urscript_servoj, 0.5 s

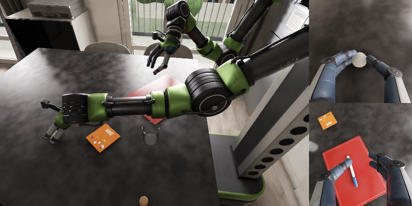R joints -18 15 119 46 -102 91, 552 25 1014, 50 26 -82, 46 -89 0, 39, tips 0 -29 146, 12 27 147, -12 28 147. L joints 12 48 43 43 -62 55, 873 332 910, 66 19 -72, 13 -98 -14, 26, tips 0 22 145, 12 -17 145, -12 -26 147. Torso joints 598. Camera 488 632 1399, 7 -71 -70, -99 -11 2
servoj([-0.3073, 0.2655, 2.0742, 0.8100, -1.7791, 1.5809]) # right
rq_move(176) # right
set_thumb([0.000, -0.029, 0.146]) # right
set_index([0.012, 0.027, 0.147]) # right
set_middle([-0.012, 0.028, 0.147]) # right
servoj([0.2128, 0.8384, 0.7466, 0.7431, -1.0839, 0.9654]) # left
rq_move(202) # left
set_thumb([0.000, 0.022, 0.145]) # left
set_index([0.012, -0.017, 0.145]) # left
set_middle([-0.012, -0.026, 0.147]) # left
set_torso([0.598])

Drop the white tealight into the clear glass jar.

servoj([-0.3071, 0.2658, 2.0732, 0.8100, -1.7788, 1.5803]) # right
rq_move(175) # right
set_index([0.012, 0.028, 0.147]) # right
set_middle([-0.012, 0.027, 0.147]) # right
servoj([0.2308, 0.5344, 1.4286, 0.6605, -1.3813, 1.2171]) # left
rq_move(229) # left
set_thumb([0.000, 0.019, 0.144]) # left
set_index([0.012, -0.019, 0.145]) # left
set_middle([-0.012, -0.018, 0.145]) # left
